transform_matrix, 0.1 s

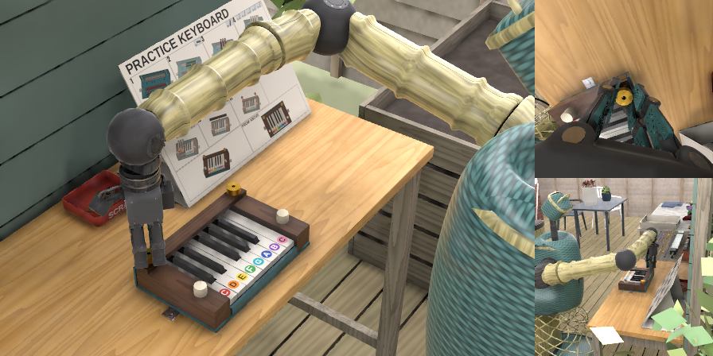R 603 281 82, 0 0 -100, 76 -65 0, 23. Camera -189 1018 1049, 47 -64 -61, -80 -60 0
matrix: 0.648 0.761 -0.002 0.603 0.761 -0.648 0.004 0.281 0.002 -0.004 -1.000 0.082; gripper: 0.023

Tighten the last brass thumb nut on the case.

matrix: 0.898 0.440 0.000 0.603 0.440 -0.898 0.004 0.281 0.001 -0.004 -1.000 0.081; gripper: 0.000
